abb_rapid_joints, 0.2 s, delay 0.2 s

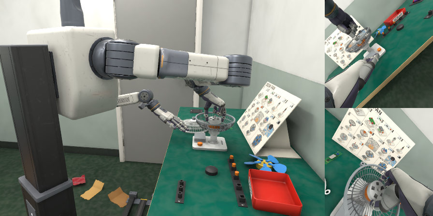R joints 81 42 -97 100 49 -97 119, 574 -258 1006, -1 0 -100, 53 -85 0, 38, tips 15 10 124, 15 81 125, 6 45 63, -10 43 55, -22 42 51. L joints 33 20 -54 99 48 -61 -15, 475 -44 907, 3 -8 -100, -37 93 -9, 29, tips 56 -104 74, 26 -141 100, 4 -153 102, -18 -145 97, -40 -122 85. Torso joints 811. Base. Camera -334 -716 1356, 72 63 -29, 65 -76 -1
T_ROB_R: MoveAbsJ [81.2,41.8,-97.1,100.3,49.0,-96.8,119.0], vmax, fine, tool0;
T_ROB_R: g_MoveTo 37.5;
T_ROB_R: Set_thumb [15.2,10.2,124.2];
T_ROB_R: Set_index [14.9,80.8,125.4];
T_ROB_R: Set_middle [6.1,44.6,62.6];
T_ROB_R: Set_ring [-10.1,43.3,55.5];
T_ROB_R: Set_little [-21.9,41.8,51.0];
T_ROB_L: MoveAbsJ [32.5,20.4,-54.3,99.0,48.5,-60.5,-14.8], vmax, fine, tool0;
T_ROB_L: g_MoveTo 28.6;
T_ROB_L: Set_thumb [55.9,-103.6,74.5];
T_ROB_L: Set_index [26.2,-141.1,100.1];
T_ROB_L: Set_middle [4.2,-153.4,102.1];
T_ROB_L: Set_ring [-17.8,-145.0,97.1];
T_ROB_L: Set_little [-39.5,-122.5,85.0];
Set_torso [811.0];
Set_base [0.0,0.0,0.0];

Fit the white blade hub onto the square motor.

T_ROB_R: MoveAbsJ [83.0,42.4,-95.8,101.5,50.5,-98.9,117.9], vmax, fine, tool0;
T_ROB_R: g_MoveTo 46.3;
T_ROB_R: Set_thumb [15.0,4.1,124.3];
T_ROB_R: Set_index [14.8,87.5,125.4];
T_ROB_R: Set_middle [6.1,43.6,68.6];
T_ROB_R: Set_ring [-10.1,39.3,58.5];
T_ROB_R: Set_little [-21.9,41.8,54.0];
T_ROB_L: g_MoveTo 28.9;
T_ROB_L: Set_thumb [56.0,-103.6,74.5];
T_ROB_L: Set_index [26.4,-143.6,96.3];
T_ROB_L: Set_middle [4.3,-153.5,102.0];
T_ROB_L: Set_ring [-17.7,-145.0,97.1];
T_ROB_L: Set_little [-39.8,-123.3,85.3];
